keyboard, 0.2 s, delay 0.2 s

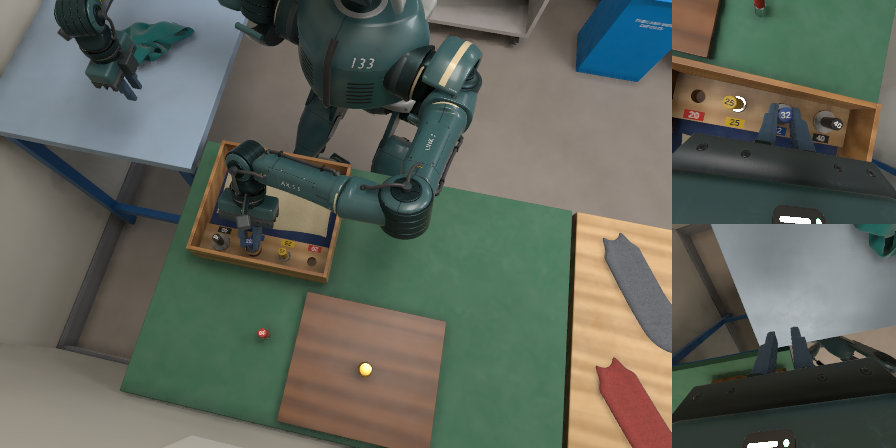R -450 808 589, 0 100 0, 20 0 98, 20. L -187 893 264, -10 87 -48, -98 0 21, 17. Base. Camera 961, 0 95 32, 100 0 0

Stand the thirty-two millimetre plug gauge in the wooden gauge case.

L> a1 f5 x17
